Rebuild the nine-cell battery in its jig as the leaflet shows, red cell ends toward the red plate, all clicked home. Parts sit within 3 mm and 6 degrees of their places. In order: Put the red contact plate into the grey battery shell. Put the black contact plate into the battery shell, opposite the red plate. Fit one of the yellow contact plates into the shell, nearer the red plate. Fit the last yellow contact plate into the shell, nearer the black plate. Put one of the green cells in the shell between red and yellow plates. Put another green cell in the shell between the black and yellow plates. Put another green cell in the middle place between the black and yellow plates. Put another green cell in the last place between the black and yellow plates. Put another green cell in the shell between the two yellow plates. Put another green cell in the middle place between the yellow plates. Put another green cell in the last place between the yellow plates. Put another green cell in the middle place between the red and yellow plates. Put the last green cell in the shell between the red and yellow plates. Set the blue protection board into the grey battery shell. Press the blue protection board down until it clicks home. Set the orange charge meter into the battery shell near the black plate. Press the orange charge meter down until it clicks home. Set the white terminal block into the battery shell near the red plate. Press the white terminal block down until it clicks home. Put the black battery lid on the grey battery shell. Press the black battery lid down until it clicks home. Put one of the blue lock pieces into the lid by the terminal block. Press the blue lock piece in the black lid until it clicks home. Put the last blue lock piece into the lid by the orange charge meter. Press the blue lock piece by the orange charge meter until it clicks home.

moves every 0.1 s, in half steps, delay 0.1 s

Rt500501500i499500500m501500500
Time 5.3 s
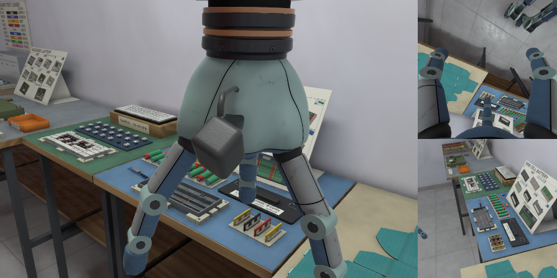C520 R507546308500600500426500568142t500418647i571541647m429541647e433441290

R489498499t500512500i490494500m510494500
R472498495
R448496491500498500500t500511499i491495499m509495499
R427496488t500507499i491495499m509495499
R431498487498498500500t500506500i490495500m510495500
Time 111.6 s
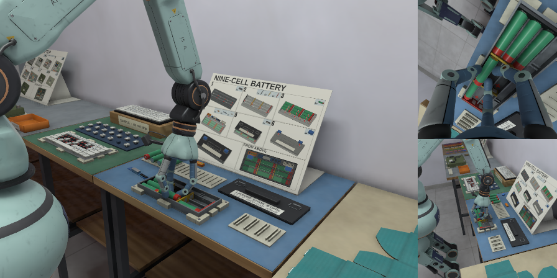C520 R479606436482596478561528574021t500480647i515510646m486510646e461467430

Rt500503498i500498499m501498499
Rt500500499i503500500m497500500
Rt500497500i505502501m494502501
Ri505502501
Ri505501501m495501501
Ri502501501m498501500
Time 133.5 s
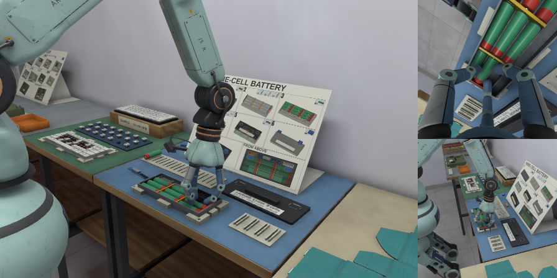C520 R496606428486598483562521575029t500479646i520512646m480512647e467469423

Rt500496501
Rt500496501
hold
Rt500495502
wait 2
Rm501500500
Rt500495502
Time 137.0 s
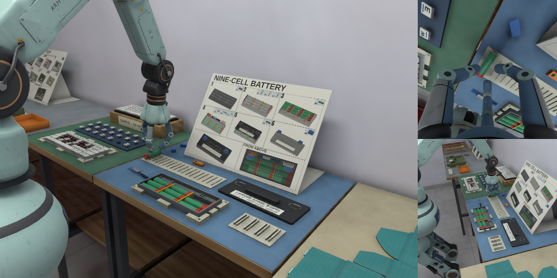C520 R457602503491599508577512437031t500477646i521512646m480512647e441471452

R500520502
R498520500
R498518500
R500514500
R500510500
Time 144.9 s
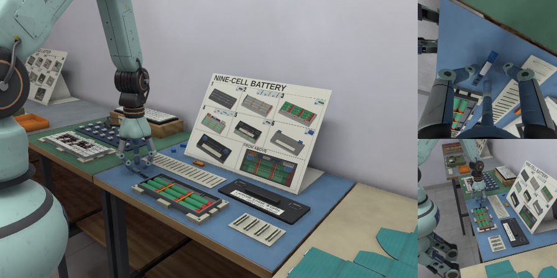C520 R448608478500600500572500569032t500476646i521512647m479512646e437465448

R500516500
R502510500
hold
hold
R500506500t500505501i495498501m504498501
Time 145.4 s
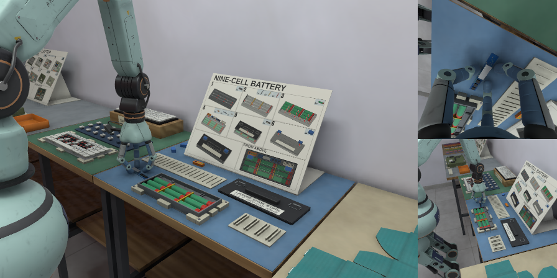C520 R448610478500600500572500569031t500476646i521511646m480512646e438466449

Rt500511501i490495501m509495501
Rt500512500i490495500m510494500
Rt500503499i496498499m503498499
Rt500504497i495497496m505496496
hold
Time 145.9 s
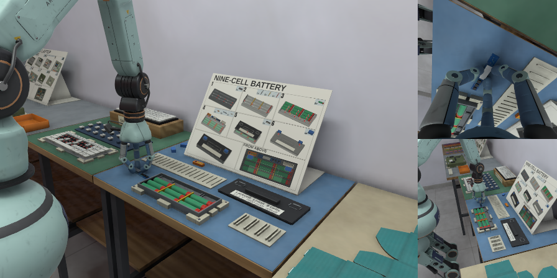C520 R448610478500600500572500569017t500484647i514509647m486509647e438466449

R500504500t500506498i495496498m506496498
R502496500m504497499
R502484500
R509470494
R519460485500498500500
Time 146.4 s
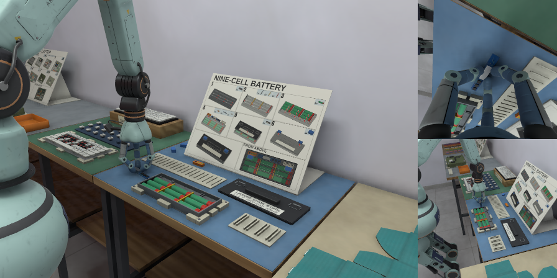C520 R449608478500600500572500569015t500484647i513508646m487509646e437464447

R541462467500496500500i497495498m503495498
R563470449502494500500
R579480436502492500500
R586488433502492500500
R587496430500492498500
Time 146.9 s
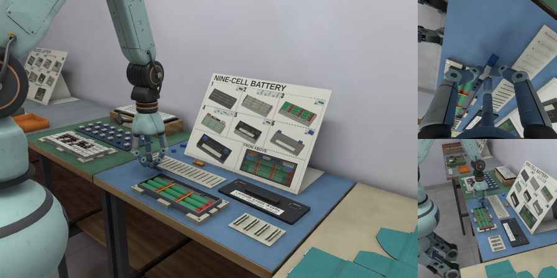C520 R464600466500600502569499573015t500484647i513508646m487508646e444458435

R587500430500492498500
R575508439501494498500
R558512454501496498500i498495499m502496499
R536516472500496498500
R521516484
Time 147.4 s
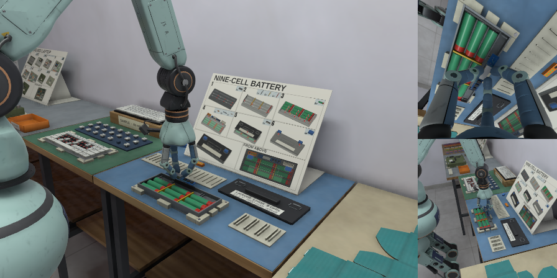C520 R483601451501600503565497576015t500484647i513508646m487508646e453459428

R507510494
R501504498
hold
hold
R500502502500502498500
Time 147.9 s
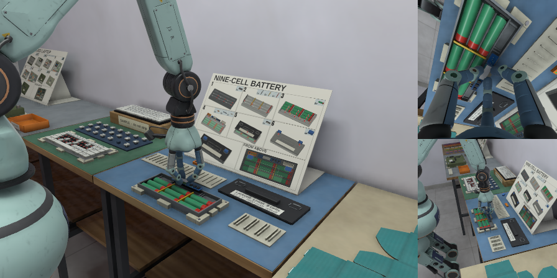C520 R486603449502600503564497577015t500484647i513507647m487508647e455461428

R500504502500504498500
R500504500
R500504500500502498500
R500504500
hold
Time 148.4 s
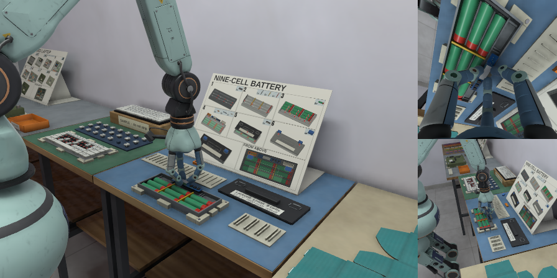C520 R486604449503600502565496576015t500484647i513507647m487508647e456462428

hold
R502500500
hold
hold
Rt500505498i498497498m501496498
Rt500502499i499499499m500499499
